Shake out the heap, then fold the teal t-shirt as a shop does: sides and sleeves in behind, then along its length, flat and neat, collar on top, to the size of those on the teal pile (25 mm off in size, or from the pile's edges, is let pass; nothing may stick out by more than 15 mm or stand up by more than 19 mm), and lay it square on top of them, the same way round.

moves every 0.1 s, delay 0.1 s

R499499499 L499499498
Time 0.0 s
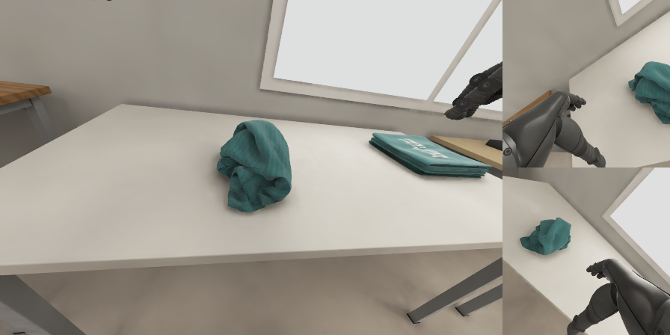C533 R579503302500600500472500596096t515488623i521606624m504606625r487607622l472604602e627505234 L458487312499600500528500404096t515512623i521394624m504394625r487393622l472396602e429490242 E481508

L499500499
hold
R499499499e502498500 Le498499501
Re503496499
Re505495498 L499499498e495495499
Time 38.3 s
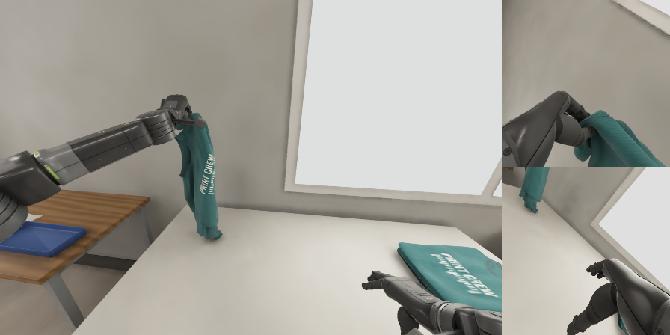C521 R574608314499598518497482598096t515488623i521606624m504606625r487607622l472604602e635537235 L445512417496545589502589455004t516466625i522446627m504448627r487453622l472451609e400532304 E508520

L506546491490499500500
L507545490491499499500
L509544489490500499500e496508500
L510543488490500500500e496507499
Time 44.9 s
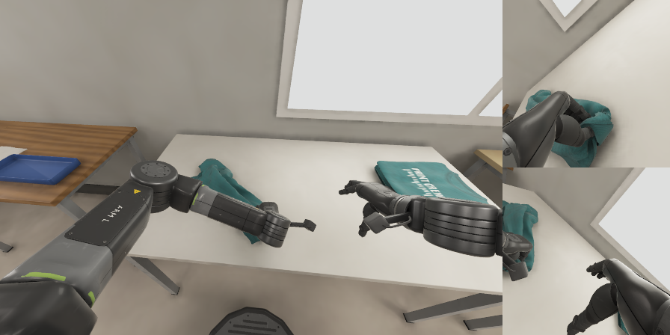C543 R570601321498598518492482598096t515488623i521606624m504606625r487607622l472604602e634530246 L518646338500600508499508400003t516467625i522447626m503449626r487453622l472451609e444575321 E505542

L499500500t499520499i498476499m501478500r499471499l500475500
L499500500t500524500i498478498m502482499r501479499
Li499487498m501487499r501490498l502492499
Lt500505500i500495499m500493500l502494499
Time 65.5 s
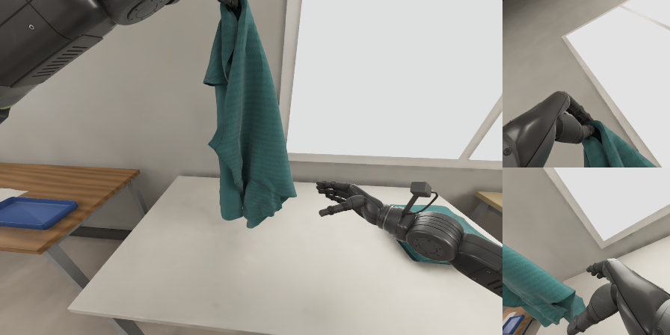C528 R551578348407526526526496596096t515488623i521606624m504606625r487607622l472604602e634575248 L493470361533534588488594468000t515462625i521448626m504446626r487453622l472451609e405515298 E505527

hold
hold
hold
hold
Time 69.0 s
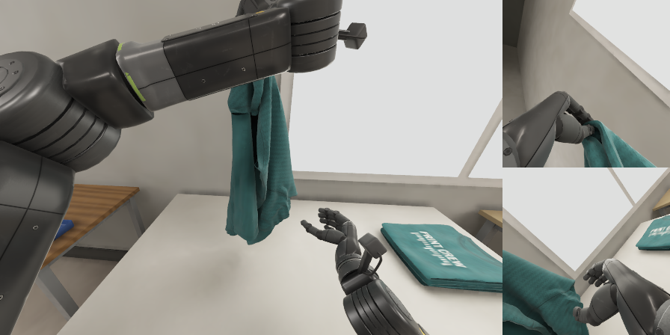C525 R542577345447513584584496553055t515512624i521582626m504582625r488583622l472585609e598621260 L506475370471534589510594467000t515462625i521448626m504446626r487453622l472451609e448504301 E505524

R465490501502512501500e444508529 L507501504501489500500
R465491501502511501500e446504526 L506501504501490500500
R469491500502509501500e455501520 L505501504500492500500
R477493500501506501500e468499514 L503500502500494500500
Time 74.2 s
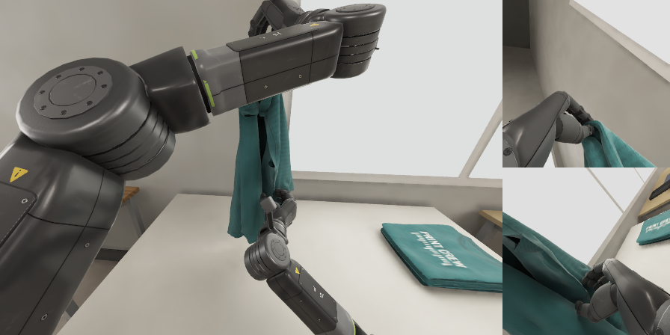C525 R517574369467509594594497533035t515522624i521571625m504572625r488573622l472575609e562618284 L510476373454534582516594470000t515462625i521448626m504446626r487453622l472451609e465506299 E505524

hold
hold
hold
hold
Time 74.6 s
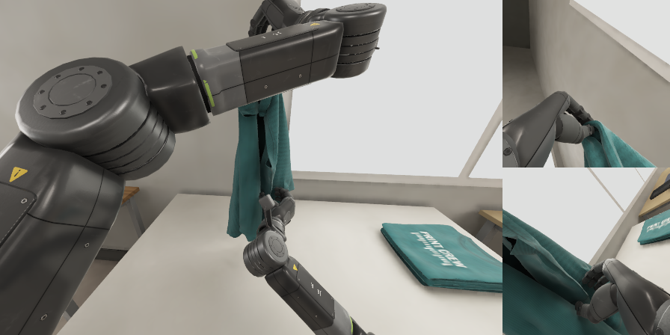C525 R516574370467509594594497533036t515521624i521572625m504573625r488573622l472575609e561618284 L510476373454534582516594470000t515462625i521448626m504446626r487453622l472451609e465506299 E505524

hold
hold
hold
hold
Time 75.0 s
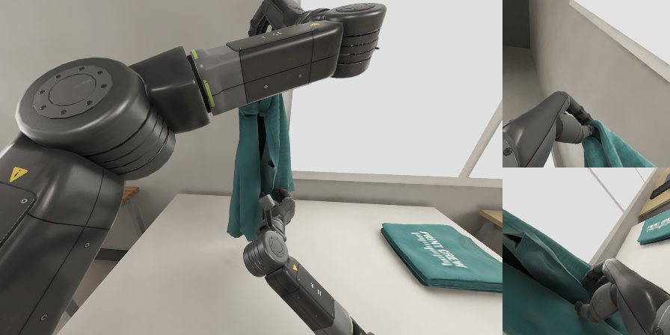C525 R516574370467509594594497533036t515521624i521572625m504573625r488573622l472575609e561618284 L510476373454534582516594470000t515462625i521448626m504446626r487453622l472451609e465506299 E505524

hold
hold
hold
hold
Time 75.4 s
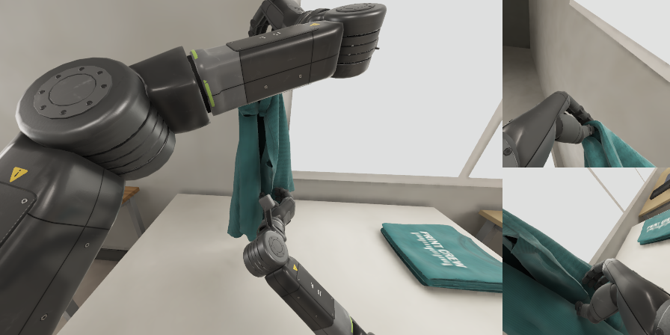C525 R516574370467509594594497533036t515521624i521572625m504573625r488573622l472575609e561618284 L510476373454534582516594470000t515462625i521448626m504446626r487453622l472451609e465506299 E505524

hold
hold
hold
hold
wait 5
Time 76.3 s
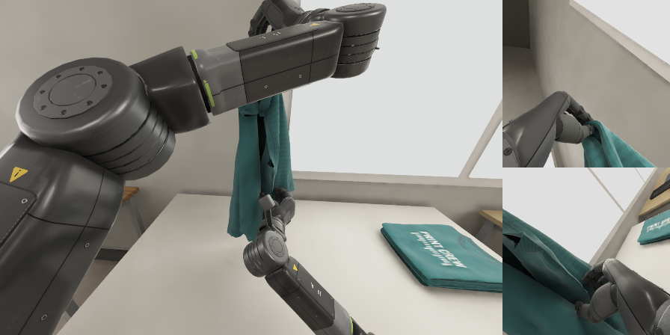C525 R516574370467509594594497533036t515521624i521572625m504573625r488573622l472575609e561618284 L510476373454534582516594470000t515462625i521448626m504446626r487453622l472451609e465506299 E505524

hold
R499499502t500504500i500495500m500496500r500495500l500494500
R498499503
R498499503i500495500m500496500r500495500l500494500
Rt500503500i500495500m500496500r500495500l500495500
Rt500503500i500495500m500496500r500495500l500495500
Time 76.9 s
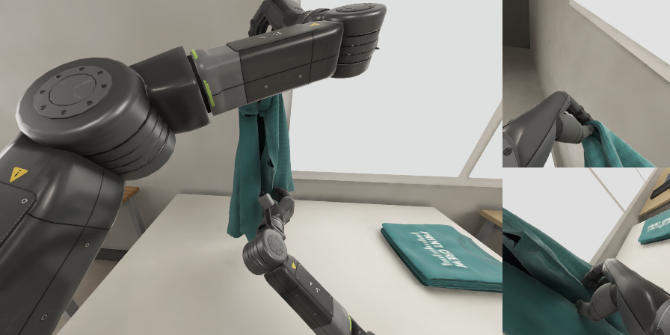C525 R516574371467509594594497534029t515525624i521568625m504569625r488568622l472569609e561618285 L510476373454534582516594470000t515462625i521448626m504446626r487453622l472451609e465506299 E505524

Rt500503500i500495500m500496500r500495500l500495500
Rt500503500i500495500m500496500r500495500l501495500
Rt500503500i500495500m500496500r500495500l501495500
Rt500504500i500495500m500496500r500495500l500495500
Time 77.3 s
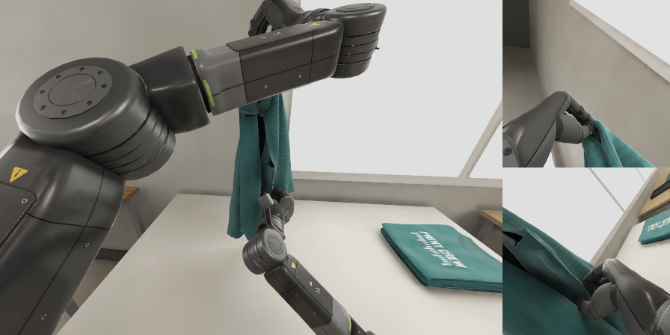C525 R516574372467509594594497533020t515528624i521562625m504564625r488562622l472563609e561617285 L510476373454534582516594470000t515462625i521448626m504446626r487453622l472451609e465506299 E505524

Rt500504500i500495500m500496500r500495500l500496500
Rt499504500i500495500m500496500r500495500l500495500
Rt499504500i500494500m500496500r500494500l500495500
Rt500504500i500494499m500496500r500494500l500495500
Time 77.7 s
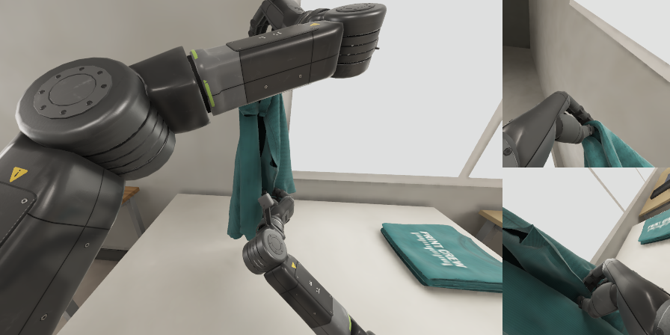C525 R516574372467509594594497533010t515532624i521556626m504559625r488556622l472558609e561617285 L510476373454534582516594470000t515462625i521448626m504446626r487453622l472451609e465506299 E505524

Rt500504500i500494499m500496500r500494500l500495500
Rt500504500i500495499m500496500r500495500l500495500
Rt500505500m500495500
Rt500506500m500495500
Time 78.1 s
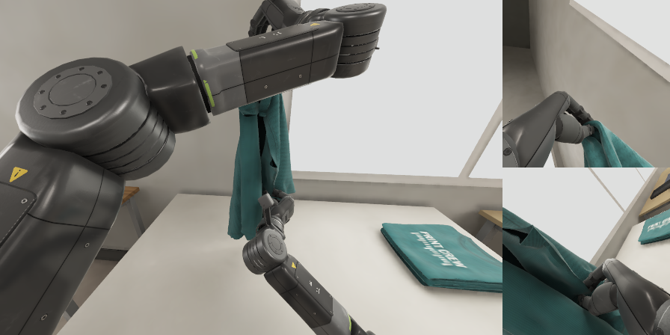C525 R516574372467509594594497533002t515535625i521550626m504554625r488549622l472551609e561617285 L510476373454534582516594470000t515462625i521448626m504446626r487453622l472451609e465506299 E505524

Rt500507500m500495500
Rt500503499m500494500
Rt502518494i499490496m500495497
Rt503531487i498483493m501492495
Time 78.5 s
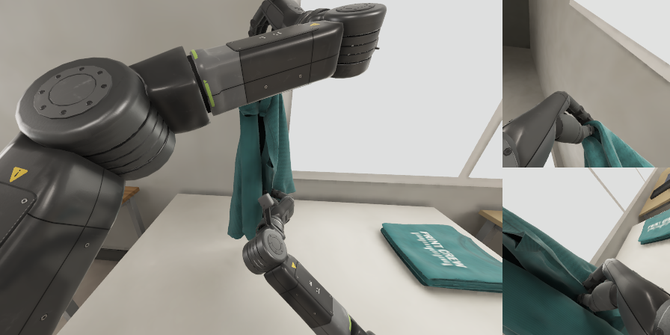C525 R516574372467509594594497533000t515536626i521550626m504551627r488547622l472549609e561617285 L510476373454534582516594470000t515462625i521448626m504446626r487453622l472451609e465506299 E505524

Rt505540481i497479490m501490494
Rm501489494
hold
hold
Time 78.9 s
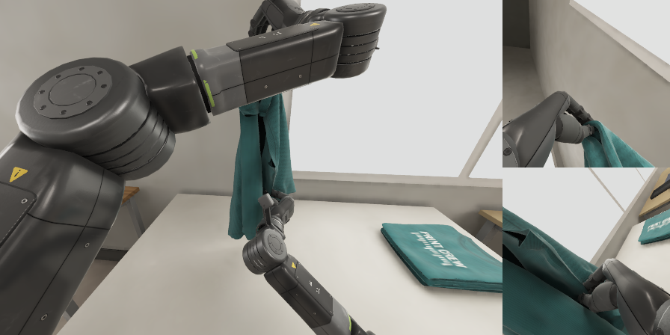C525 R516574372467509594594497533000t515536626i521549625m504552626r488547622l472549609e561617285 L510476373454534582516594470000t515462625i521448626m504446626r487453622l472451609e465506299 E505524

hold
hold
hold
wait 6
R503497499500499498500 L495497497500501500500
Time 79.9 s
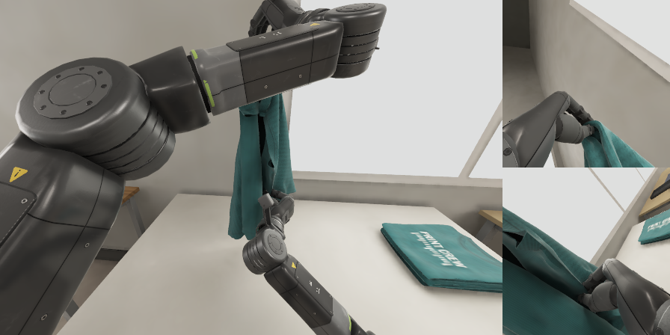C525 R516574372467509594594497533000t515536626i521549625m504552626r488547622l472549609e561617285 L510476373454534582516594470000t515462625i521448626m504446626r487453622l472451609e465506299 E505524

R507495500500499496500 L491496496499502500500
R510493500499499494500 L487495496498503500500
R510493499499498493500 L487496497498503500500
R511492498499497493500 L486496499498503499500
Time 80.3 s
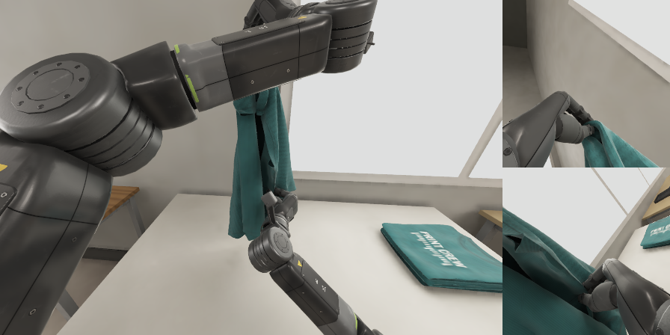C525 R519573372466512593593492535000t515536626i521549625m504552626r488547622l472549609e564617285 L507475373457536583515593468000t515462625i521448626m504446626r487453622l472451609e461505299 E505524

R512491498499497493500 L486496500498504499500
R513490497499498492500e520492504 L485497500497505500500e479496500
R513489497499498491500 L483497500497505500500e477496499
R514488497499497491500 L482496499498504499500
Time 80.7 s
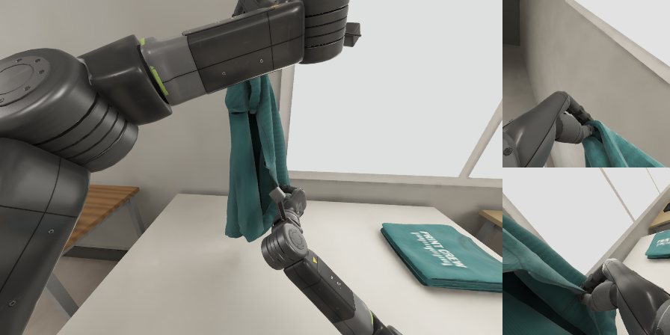C525 R524570371465517592591483538000t515536626i521549625m504552626r488547622l472549609e570615286 L501474373461539584514592464000t515462625i521448626m504446626r487453622l472451609e453504300 E505524

R515487497498497490500 L482496499498505499500
R515486497498497490500 L483497499497505500500
R515485497499497490500 L482498500497505500500
R515485497499497490500 L481499500497505499500
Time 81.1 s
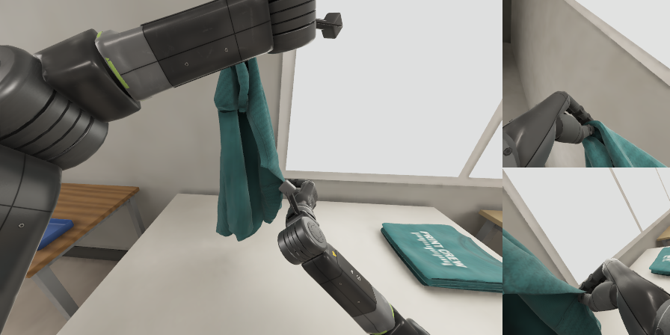C525 R530565370464524590586472542000t515537626i521549625m504552626r488547622l472549609e579611287 L495473374467542585512591459000t515462625i521448626m504446626r487453622l472451609e444503300 E505524

R516483497498497489500 L481500500497506499500
R516482497498496489500e524481503 L481501499497506499500
R516481497498496489500 L481501499496506500500
R516480497499496488500 L481501499496506500500
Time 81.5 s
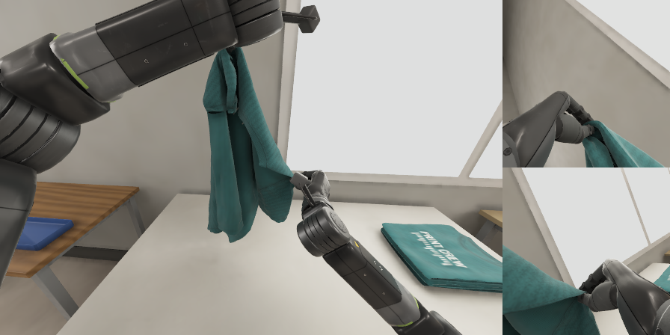C525 R535560370464531588580462546000t515537626i521549625m504552626r488547622l472549609e587605288 L489474374473545585510589456000t515462625i521448626m504446626r487453622l472451609e434505300 E505524

R515479497498496488500 L481502500497506500500e475505497
R515478497498496488500 L481503500497506499500
R514477497498497488500 L482504499496507499500
R514476497499497488500 L483504499496507499500
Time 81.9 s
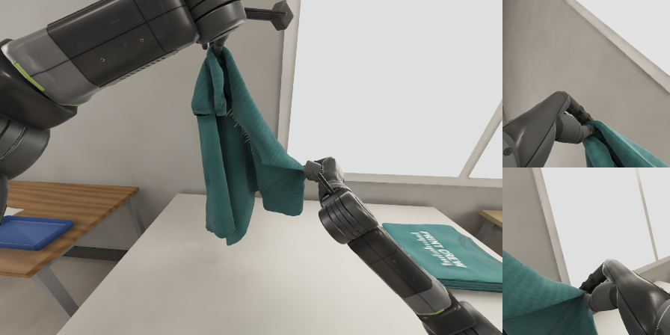C525 R542552369465540585569450552000t515537626i521549625m504552626r488547622l472549609e596597289 L481476375481550584506586450000t515462625i521448626m504446626r487453622l472451609e424507300 E505524

R513476498498496488500e519474501 L483505499496506499500
R513475498498496488500e519473500 L483505500497506499500
R513474497498496488500 L484506500497506500500
R512474497498496488500 L485507500496507500500
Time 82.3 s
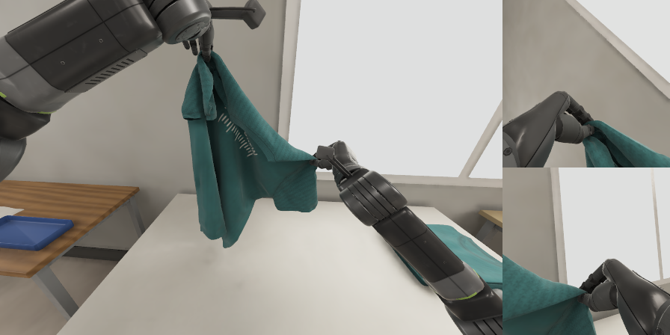C525 R548543368468548582557441557000t515537626i521549625m504552626r488547622l472549609e603588289 L474479375489555583502584445000t515462625i521448626m504446626r487453622l472451609e415511299 E505524

R511474497498496488500 L486508499496507500500
R509474498499497488500 L486508499496506499500
R509473497499497488500 L487508499497506499500
R508473498498496489500 L489508499497506499500
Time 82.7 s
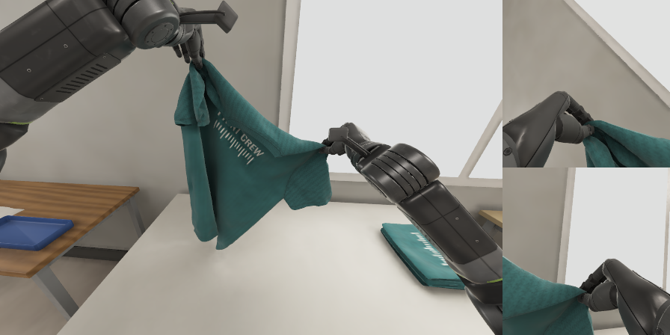C525 R552533368473555579544434561000t515537626i521549625m504552626r488547622l472549609e608578289 L469483375497559581497581441000t515462625i521448626m504446626r487453622l472451609e408515298 E505524

R507473498498496489500 L489508499497506500500
R506473498499496489500e506474500 L491508499497506500500
R505474497499497489500 L491509499496506499500e487507495
R505475497498497489500 L492509499497506499500
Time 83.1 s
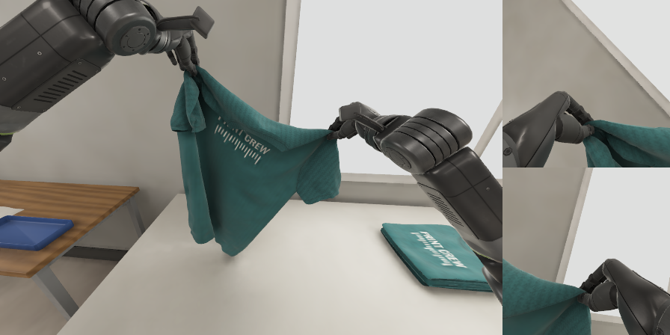C525 R555523367478561576530430565000t515537626i521549625m504552626r488547622l472549609e610568290 L466487376504562578492578438000t515462625i521448626m504446626r487453622l472451609e402519297 E505524

R505475498498497489500 L493508499497505499500
R504475498499497490500 L494509499497505500500
R502476498499497491500 L495508499497505500500
R501477498499497491500 L495508499497505500500
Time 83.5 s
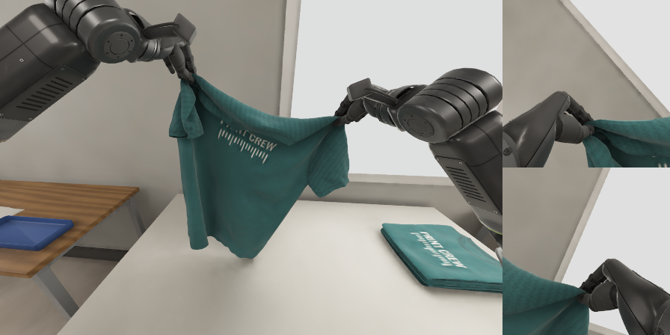C525 R557515367484565574518428567000t515537626i521550625m504552626r488547622l472549609e610559291 L464490376509565575489576436000t515462625i521448626m504446626r487453622l472451609e398522295 E505524

R501478498499497491500 L496507498498505499500
R501479498499497492500 L496507498498504500500
R501480498499498492500 L498507499498504500500
R500481498499498493500 L498507499498504500500
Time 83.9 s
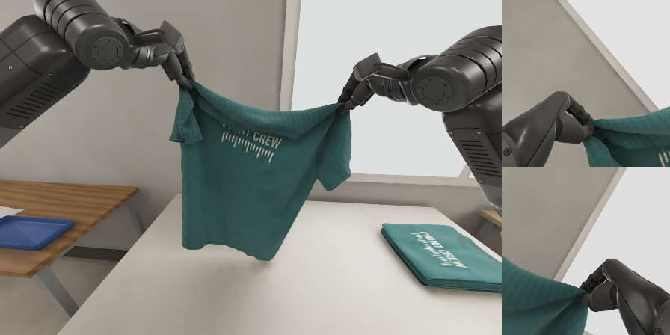C525 R558506367489569572505428569000t515537626i521550625m504552626r488547622l472549609e609551291 L462494376514568572484573434000t515462625i521448626m504446626r487453622l472451609e395525294 E505524

R500483498499498493500 L498506499497504499500
R500484498499498494500 L499505498498503500500
R500486498500498495500 L499504498498503500500
R500490498500499497500 L500502498
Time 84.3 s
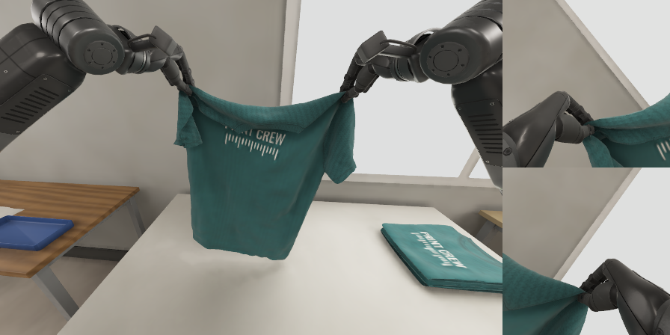C525 R558500366494571571497429571000t515537626i521550625m504552626r488547622l472549609e607545292 L462497376518570569481571432000t515462625i521448626m504446626r487453622l472451609e393527294 E505524

L500500499
hold
hold
hold
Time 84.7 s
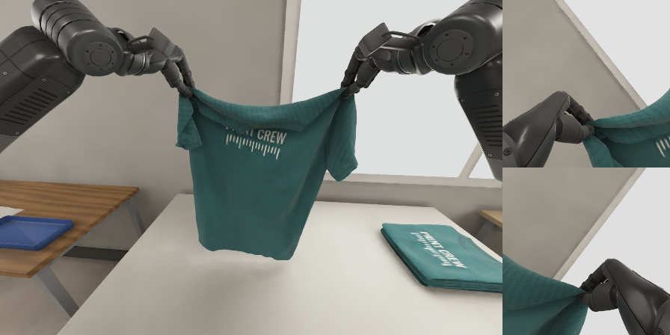C525 R558498366495571570495429571000t515537626i521550625m504552626r488547622l472549609e606543292 L461498376519571568480570432000t515462625i521448626m504446626r487453622l472451609e393528294 E505524

hold
hold
hold
hold
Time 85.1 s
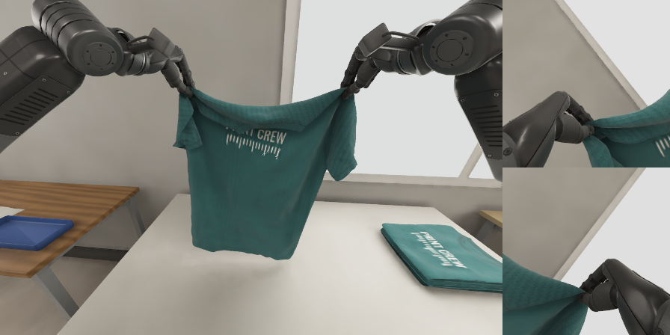C525 R558498366495571571495429571000t515537626i521550625m504552626r488547622l472549609e606543292 L461498376519571568480570432000t515462625i521448626m504446626r487453622l472451609e393528294 E505524

L501498498
hold
hold
L501499499
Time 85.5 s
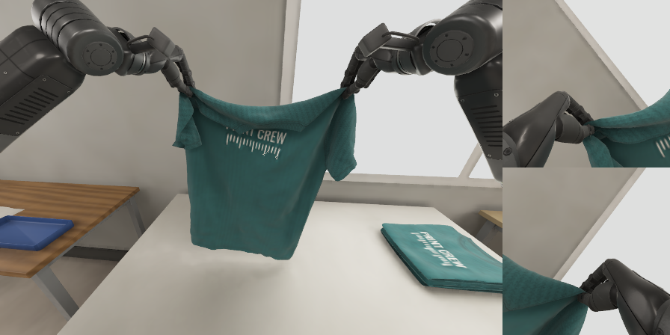C525 R558498366495571571495429571000t516537626i521550626m504552626r488547622l472549609e606543292 L462498376519571568480570432000t515462625i521448626m504446626r487453622l472451609e393528294 E505524

hold
hold
hold
hold
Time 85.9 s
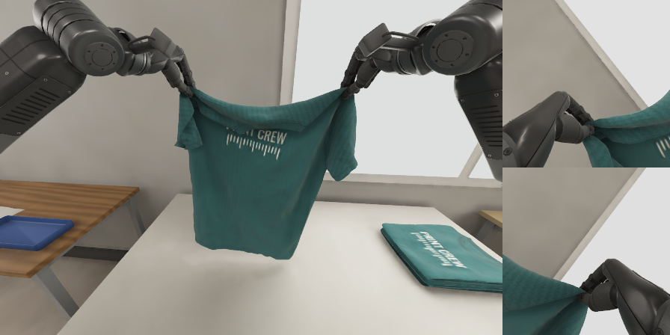C525 R558498366495571571495429571000t516537626i521550626m504552626r488547622l472549609e606543292 L462498376519571568480570432000t515462625i521448626m504446626r487453622l472451609e393528294 E505524

hold
hold
hold
hold
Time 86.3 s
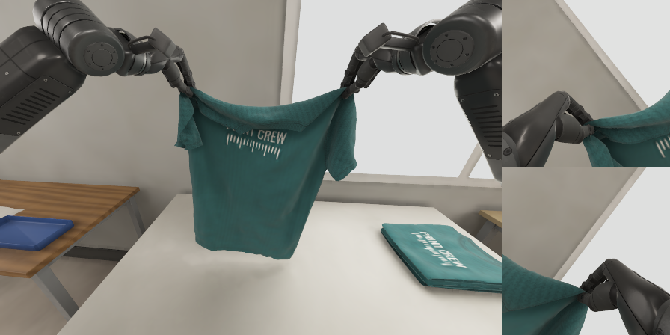C525 R558498366495571571495429571000t516537626i521550626m504552626r488547622l472549609e606543292 L462498376519571568480570432000t515462625i521448626m504446626r487453622l472451609e393528294 E505524

Rt504538481
hold
hold
hold
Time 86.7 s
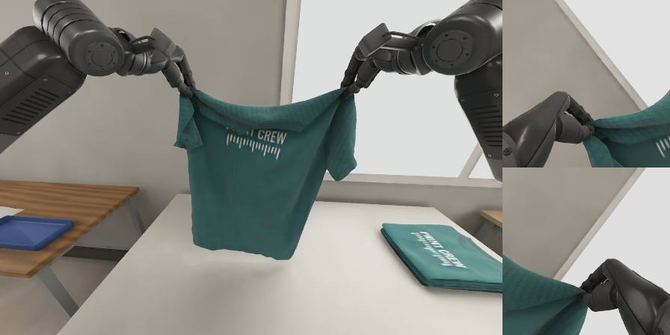C525 R558498366495571571495429571000t516537626i521550626m504552626r488547622l472549609e606543292 L462498376519571568480570432000t515462625i521448626m504446626r487453622l472451609e393528294 E505524

hold
B501499500
B506492500
B513480500
L505499501 B522467500
B528459499
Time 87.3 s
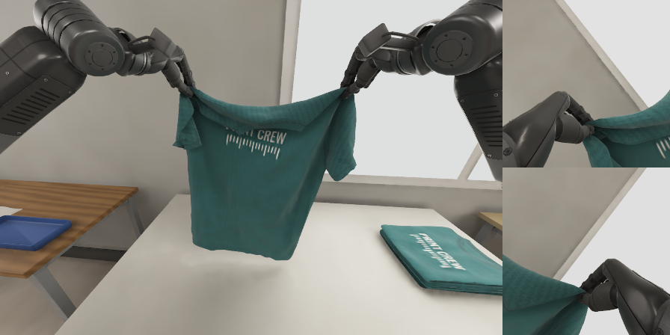C525 R558498367495570571495429570000t516537626i521550626m504552626r488547622l472549609e609543294 L462498376520571568481571432000t515462625i521448626m504446626r487453622l472451609e396528295 E505524

B531454499
B531454499
B528459500
B521469500
